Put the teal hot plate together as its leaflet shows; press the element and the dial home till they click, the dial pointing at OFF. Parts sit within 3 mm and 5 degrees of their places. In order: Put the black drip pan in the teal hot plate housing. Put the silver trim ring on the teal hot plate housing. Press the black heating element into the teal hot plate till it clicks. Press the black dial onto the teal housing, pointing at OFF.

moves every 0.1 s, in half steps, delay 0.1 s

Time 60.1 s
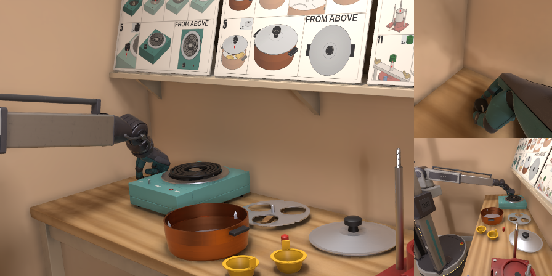C513 R446624691471591529571500571008t515527622i515567623m506533580r492530573l484530563e427576635

R498454500m500499496r500499496
R500474502m500499496r500499496
R500490502m500499496r500499496l500501499
R498498502
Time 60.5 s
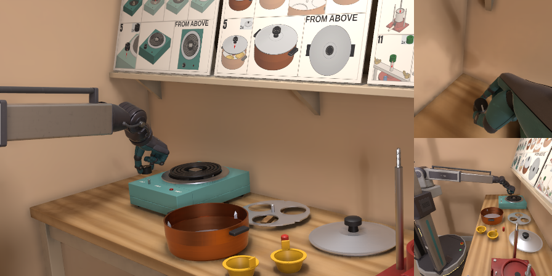C513 R446617691471591529571500571008t515527622i516567623m507532575r492528569l484530559e427569635

Rm500500497r500500496l500501499
hold
hold
R499494492502512500500m500500498r500500497l500500499
R499490480506524501500
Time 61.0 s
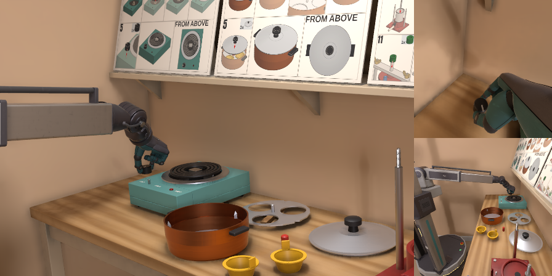C513 R446617691472591529572500570008t515527622i516567623m507532572r492528566l483531557e427569635

R498486473508532501500
R500484472506534501500
R500484472506536503500
R498486471508536503500
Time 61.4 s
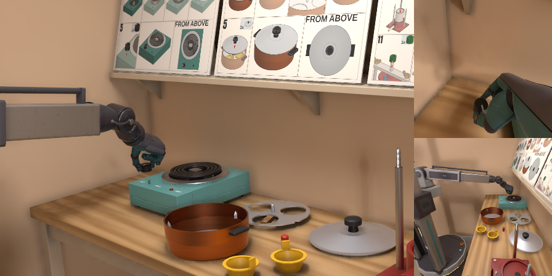C513 R446614685479589540586498551008t515527622i516567623m507532570r492528564l483531556e421568629

R498486473508536501500
R498484473506536501500
R498484473506538501500
R498486471506538503500
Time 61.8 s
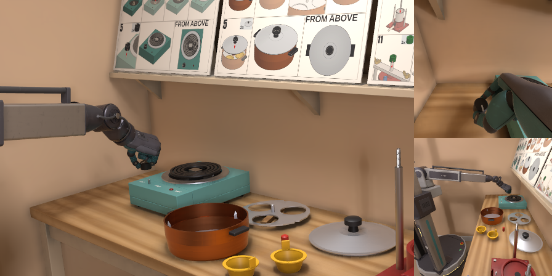C513 R447610679489586549597498525008t515527622i516567623m507532570r492528564l483531556e413566625

R498486471503536505500
R498486471501536504500
R500486470501538504500
R500486470501538506500
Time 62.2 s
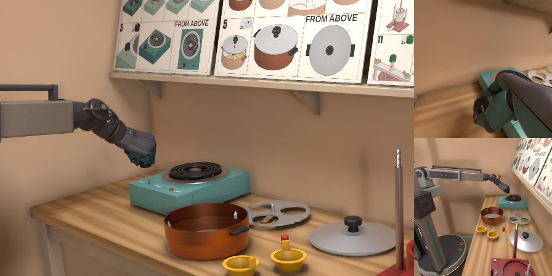C513 R447607672501584554600500498008t515527622i516567623m507532570r492528564l483531556e406564623

R500486470499538508500
R500488470497536508500
R498486469499536506500
R498486471499538506500
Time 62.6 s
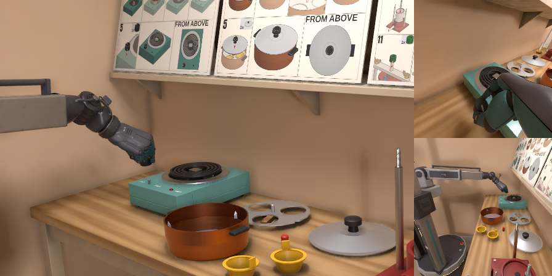C513 R448604665511584552595506470008t515527622i516567623m507532570r492528564l483531556e402560623

R500486470499538508500
R500488470499538508500
R500490472497538508500t503518494r500501498
R500492474495536507500
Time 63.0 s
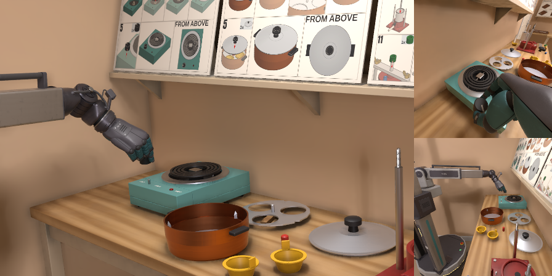C513 R449601658521585548583511445008t515527622i516567623m507532570r492528564l483531556e400556625

R500496474495536505500
R500500474495538505500
R500504476493538505500
R499506478491536505500
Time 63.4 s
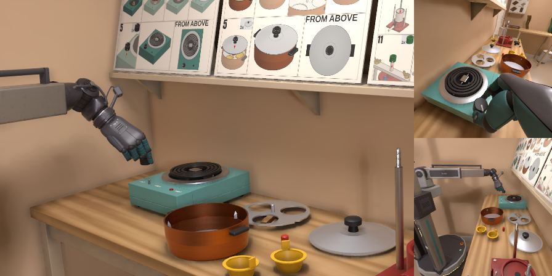C513 R450600652530587539564512424008t517527622i516567623m507532570r492529564l483531556e401553629

R499510478490536502500
R499512478490536502500
R499512480490536502500
R501512478490536502500
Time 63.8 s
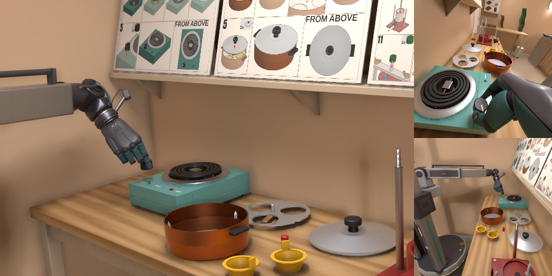C513 R450602646537589525541508409008t517527622i516567623m507532570r492529564l483531556e404555635

R501512480490534502500
R500510484492530503500
R500508488493524503500
R499506492493518503500
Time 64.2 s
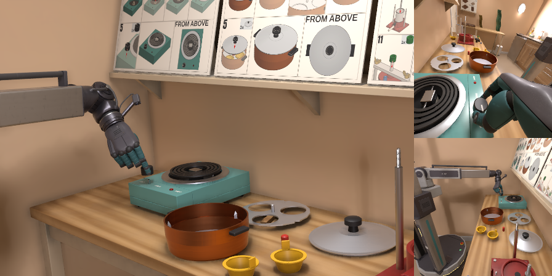C513 R451605641540591510518502402008t517527622i516567623m507532570r492529564l483531556e409557641

R499502496
hold
hold
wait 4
R500504500
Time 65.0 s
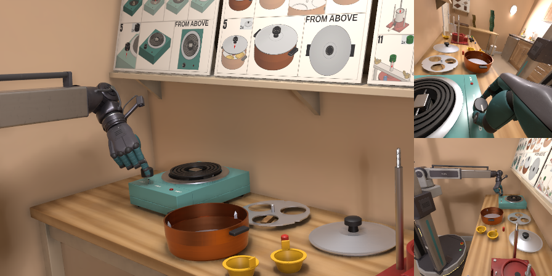C513 R451605640540592505513500401008t517527622i516567623m507532570r492529564l483531556e411558643

R502506498500498500500
R502508498500498502500
R502508500
R500508500
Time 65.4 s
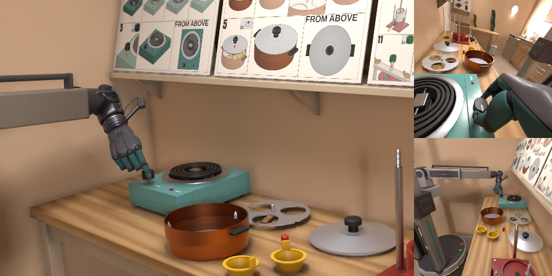C513 R452607639539592506513500401008t517527622i516567623m507532570r492529564l483531556e412559643

R498510500
R498510500
R498508502
R498504502
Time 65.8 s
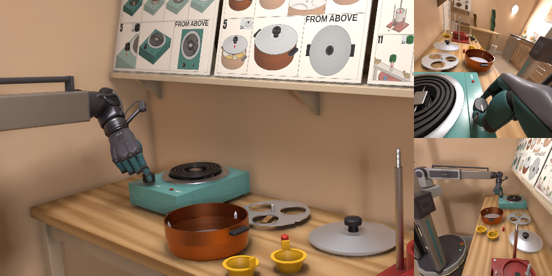C513 R452609639539592506513500401008t517527622i516567623m507532570r492529564l483531556e412561643

hold
hold
R500502502500498500500t501518494
R500504500
R498506500500498500500
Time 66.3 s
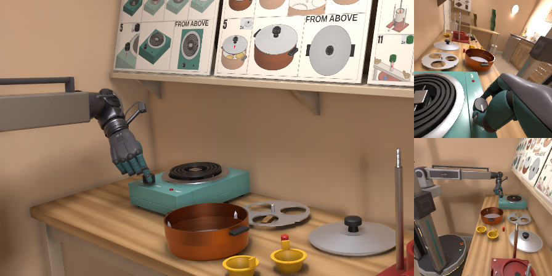C513 R452610639539592506514500401008t517527622i516567623m507532570r492529564l483531556e412562643

R498508502
R498508502
R498510502
R500512502
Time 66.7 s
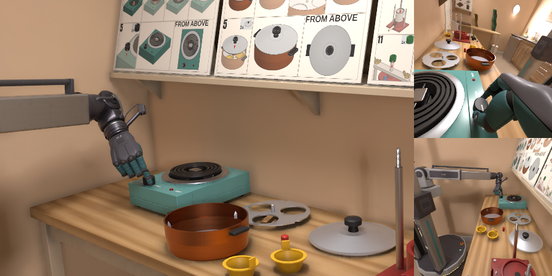C513 R452611639539592506515500401008t517527622i516567623m507532570r492529564l483531556e412563642

R500500502
Rt499517495
hold
hold
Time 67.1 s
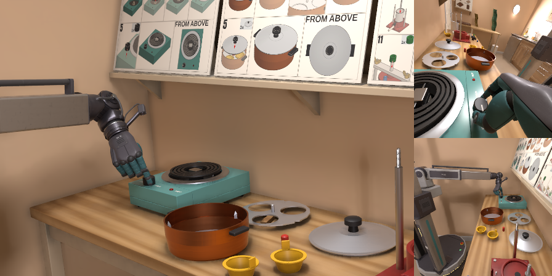C513 R452611639538592506515501401008t517527622i516567623m507532570r492529564l483531556e412563642

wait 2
R500500502t500513496i501488497
R500498502t500504499i500497499r500500499
R498496502t500499500i500501500r500500501
R498496502r499500500
R498494502t500499500r500500499
R498490500t500499500i501500500r500500499
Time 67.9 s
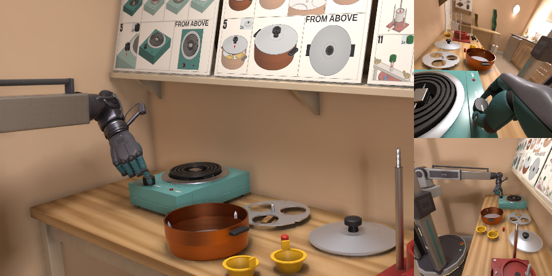C513 R452611639538592506515501401011t516525622i516569623m507532570r492529564l483531556e412563642

R494478499502500500500t500497500i500502500
R487462494504498501500t500492500i500508500m500500505r500500503l500501504
R477446480512494502500t499491500i499511500m500502511r499501506l500500505
R468438467520492503500i499507500m500503508l500501510
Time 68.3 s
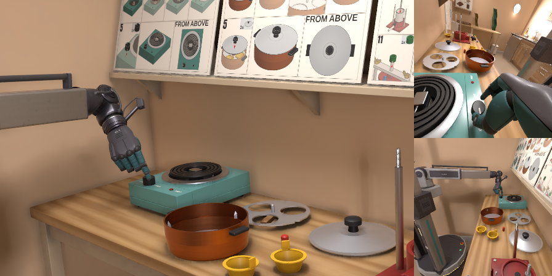C513 R451606639538592508515502401015t516522622i516572623m507532571r493529565l483531557e410558641

R468440459524490504500m500503509r499502509l500500505
R471446461524490504500t500499500m500501503l500501508
R476456468520492503500m500501503
R479468475514494502500m500501503r500501503l500501502
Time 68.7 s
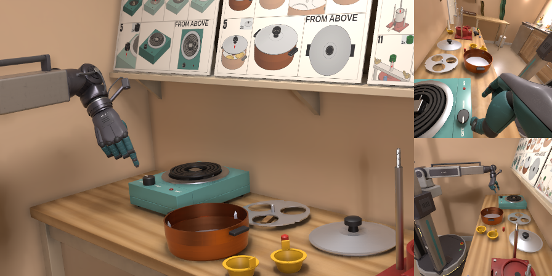C513 R444593631535590526522519404027t515515622i515579623m507535582r492530575l483531565e404544624

R488482488508496499500l500501502
Rm499501503l500501502
R500500502500500500500m499501502l500501503
hold
